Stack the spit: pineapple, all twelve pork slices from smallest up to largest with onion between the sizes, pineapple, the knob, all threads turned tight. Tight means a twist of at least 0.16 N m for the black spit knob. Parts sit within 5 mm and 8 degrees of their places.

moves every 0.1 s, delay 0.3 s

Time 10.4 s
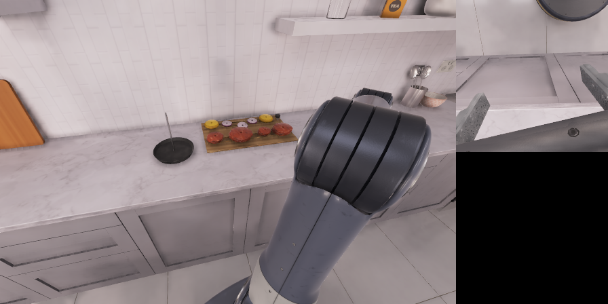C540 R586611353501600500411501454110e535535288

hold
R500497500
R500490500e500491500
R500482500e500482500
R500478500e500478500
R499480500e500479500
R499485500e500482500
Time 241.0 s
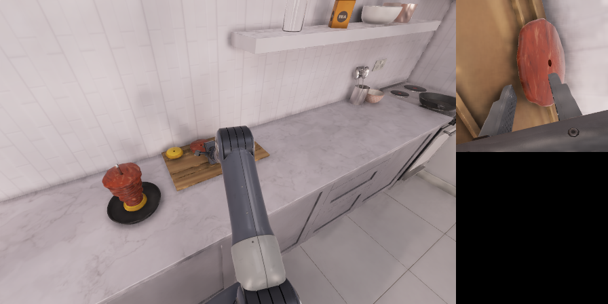C540 R471668456459550576476414544040e508581352

R500499501
R500499503
R498499504
R498499504
R497499504
R498499505
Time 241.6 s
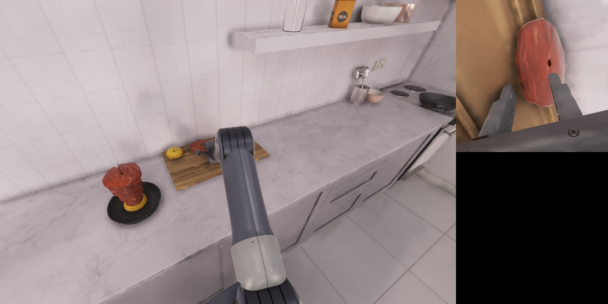C540 R470668457459551576476414545040e508581352

R498499504
R498499504
R498499504
R499498504501499500500
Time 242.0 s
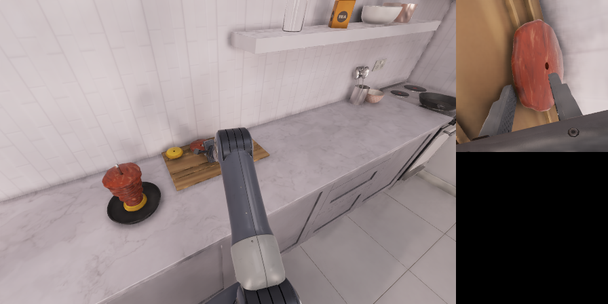C540 R469668459459550576476414545040e507583353

R500499499500500500500
hold
hold
hold
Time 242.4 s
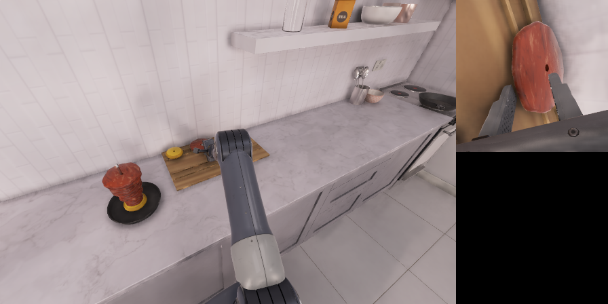C540 R468668461459550576476414544041e507584353

hold
hold
R502498497
R504496495501500500500
R512493495
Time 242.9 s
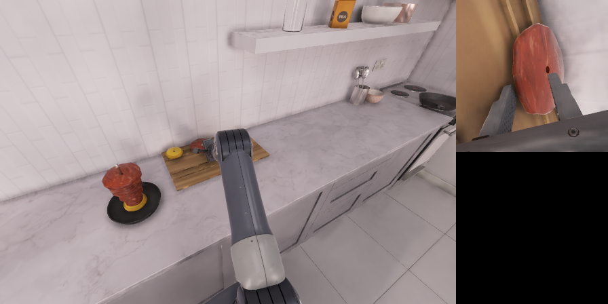C540 R468668460459551576476414545040e507584353

R522493497
R532495500499499500500
R538497502
R538501501498500499500
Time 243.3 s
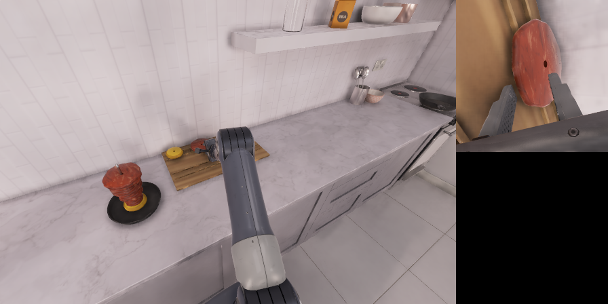C540 R472666459459550576476413544040e508582352

R533504500498500499500
R523504499
R514504498
R506502498
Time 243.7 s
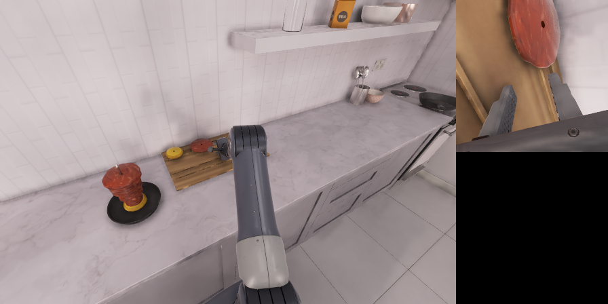C540 R487666460459552575475415546040e516580352

R502500499
hold
hold
hold
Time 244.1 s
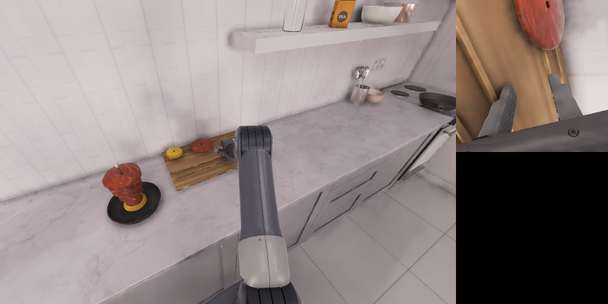C540 R493668460459553575475415546040e520581353

R502499497
R503499495
R503498494
R503499494
R503499494
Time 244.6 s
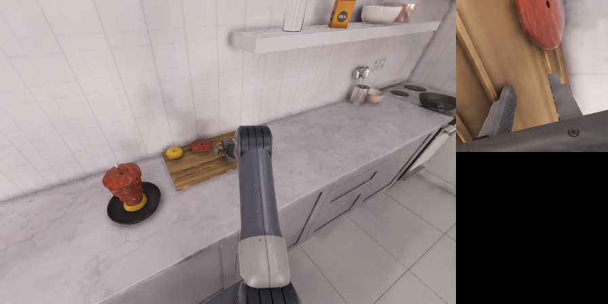C540 R493668459459553575475415546040e520581353

R503499493
R503500492
R503500493
R503500493
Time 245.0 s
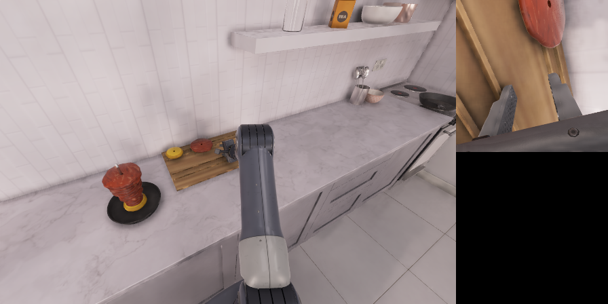C540 R494667457459552575475415546040e521579352

R504500493
R504500494
R504500494
R504500493
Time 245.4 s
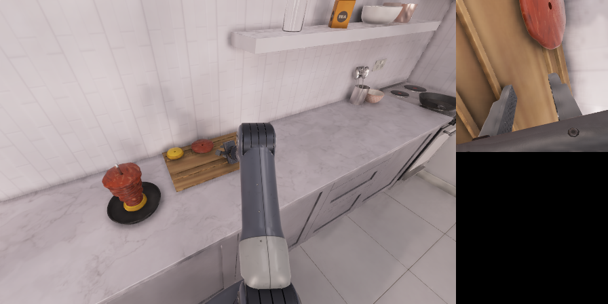C540 R495667455459552575475415546040e521578351

R504500492
R504500493
R503500494
R503500494
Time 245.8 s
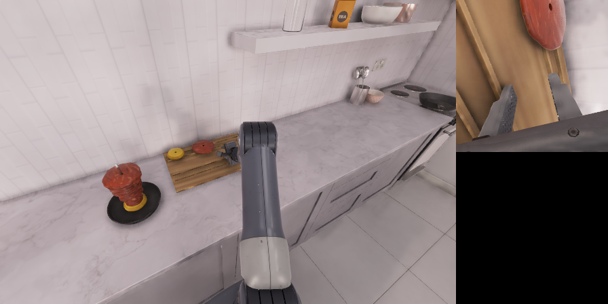C540 R497667453459552575475415546040e522576350

R504500493
R504500493
hold
hold
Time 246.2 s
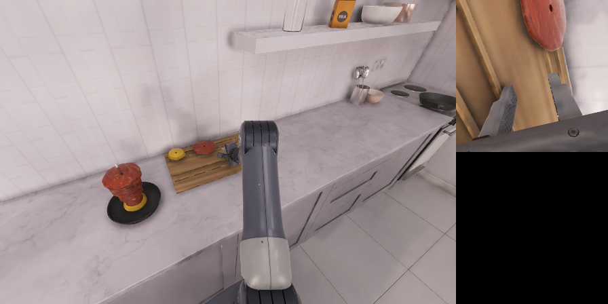C540 R498667450459552575475415546040e523575350

R500498500499504499500
R498496502499507499500
R489494503500505500500
R479493503501502501500
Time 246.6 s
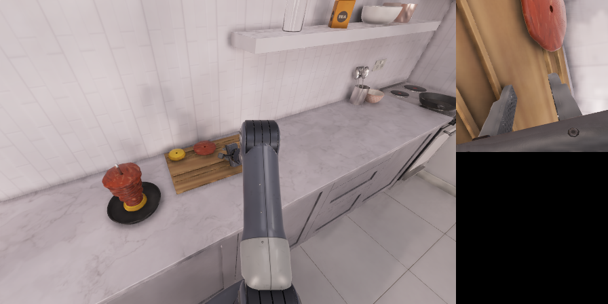C540 R498667450460552575475415546040e523575349

R468494502502500501500
R462497500
R466500499502500500500
R473501499501500500500
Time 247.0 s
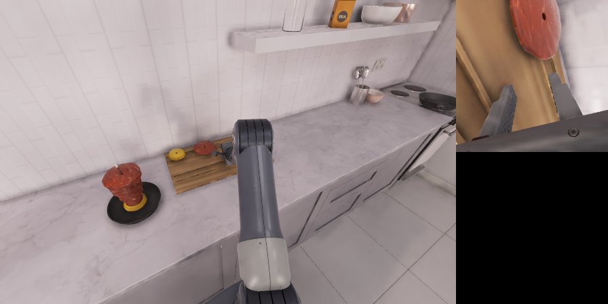C540 R492665451464552578479415548040e519573348

R482503499
R489503500
R494502500
hold
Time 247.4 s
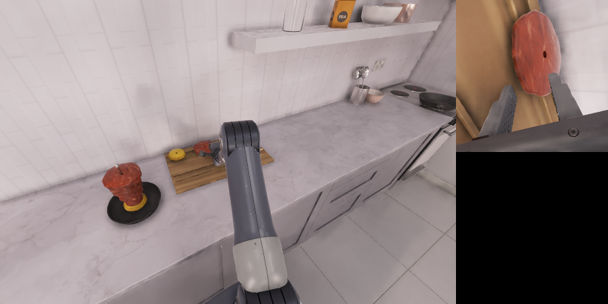C540 R478666451464551578479414546040e511575348

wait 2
R501499499
hold
R502499499
hold
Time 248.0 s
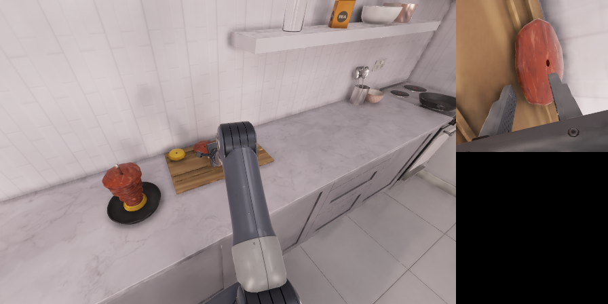C540 R476667451464551578479414546040e509576349

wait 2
R500499500
R499499502
R498500504
R498500504501500500500
R498500504
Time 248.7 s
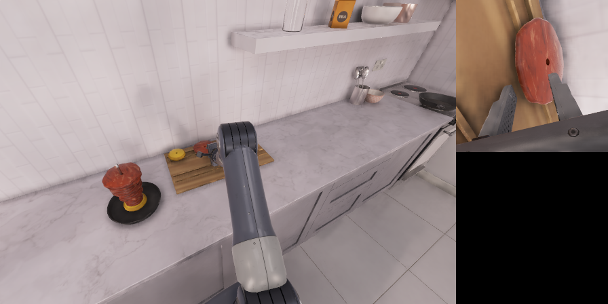C540 R476667451464551578479414546040e509576349

R498500504
R498500504
R498498504
R498496504
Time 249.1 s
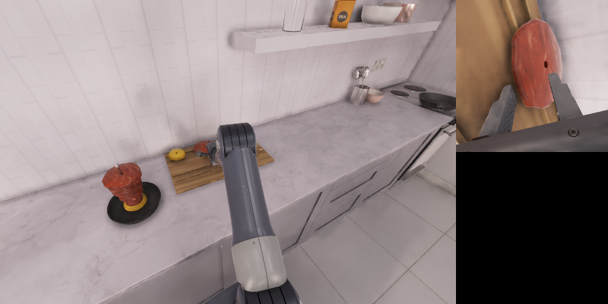C540 R475667454464550579479414546040e508578350

R499496504
R499497504
R498497505
R498498505
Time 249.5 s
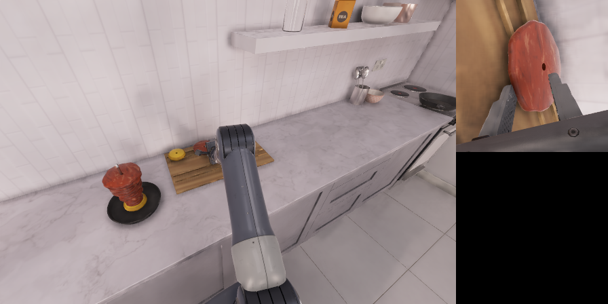C540 R474667456464550579479414546040e508579350

R498499504
R498499504
R498499504
R499499504
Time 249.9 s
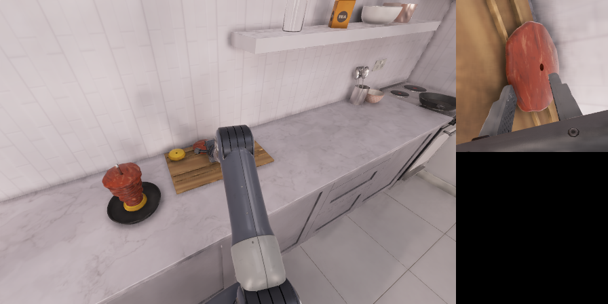C540 R473666458464550579479414546040e507580351

R499498503
hold
R501501498
R502503496
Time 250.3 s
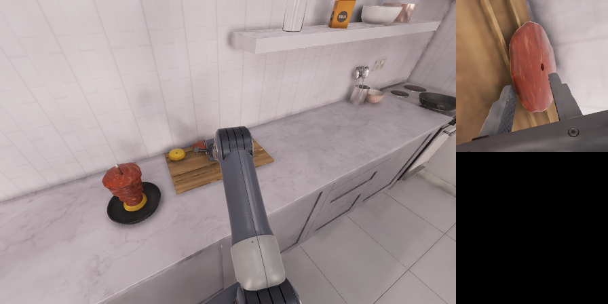C540 R472666460464550579479414546040e507582352

R502503497
R501502498
hold
hold
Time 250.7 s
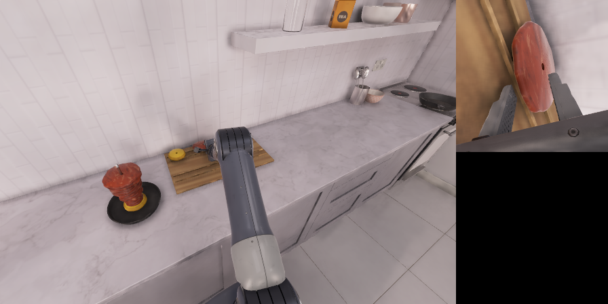C540 R472667460464550579479414546040e507582352

hold
R499499502
R498499505
R497499505
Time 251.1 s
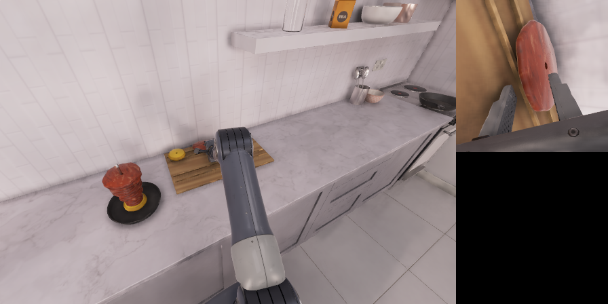C540 R472667459464550579479414546040e507582352

R498498505
R498497504
R499495503501500501500
R499493502502499501500
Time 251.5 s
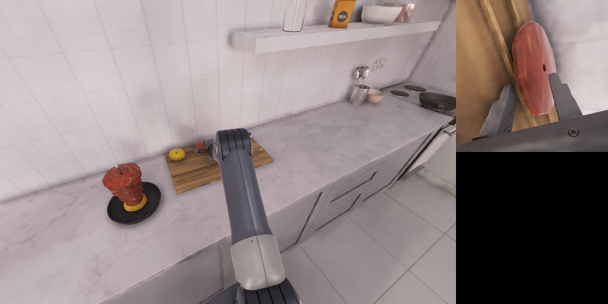C540 R471667461464550579479414546040e506584353

R500492502502500501494
R499493502502500501500
R498496502503500501491
R498499503504500502500
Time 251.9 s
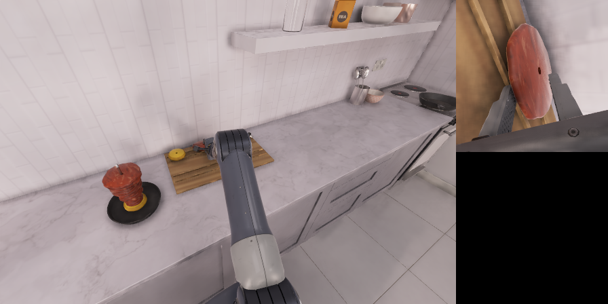C540 R470666463463549579479413544040e506584353

R499500504503500502500
R500500503502500501500
hold
hold
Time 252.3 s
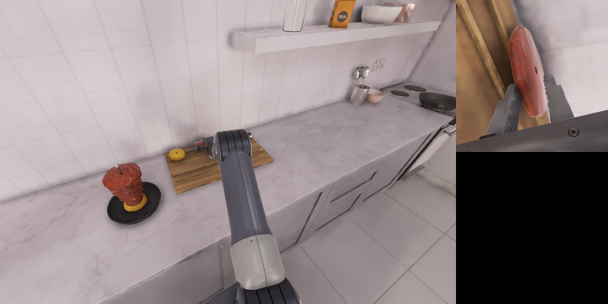C540 R469664464462545581481411541030e506585353

R500498499
hold
hold
hold
hold
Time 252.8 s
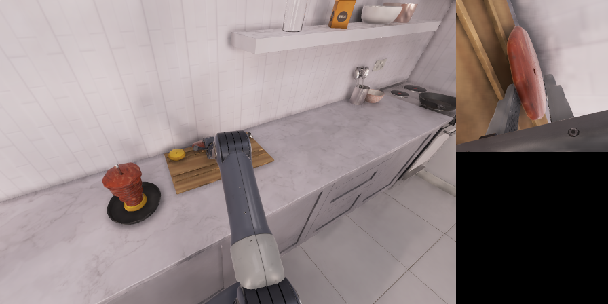C540 R469664465462543582482410539030e506586354

hold
R499498501
R498497503501500500500
R497498505
R497499507
R496499508499500500500
R496500508499500500492
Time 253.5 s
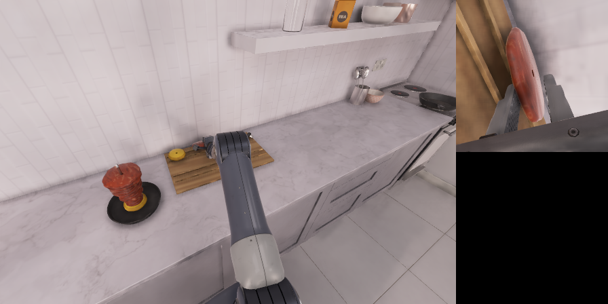C540 R468664466462543582482410539030e506586354

R497502506499500499500
R498503504499500499500
R499502503499500500500
R499501502499500500500
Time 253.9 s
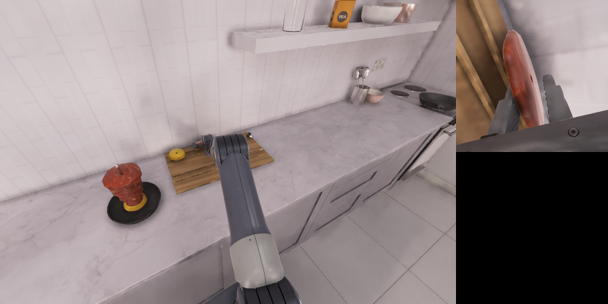C540 R467664470462544582481410540024e505590355

R500499501
hold
hold
R501499499500500500497
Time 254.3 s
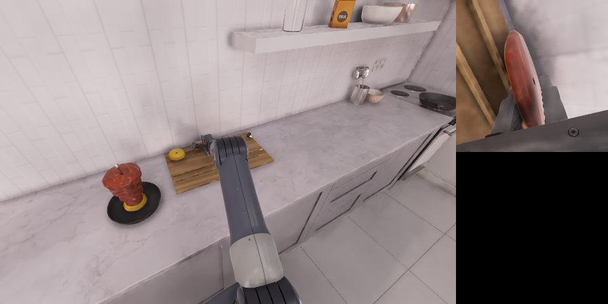C540 R466665472462546581481411541022e505592356

hold
R500499499
R499497500502500501500
R499494500505500503496
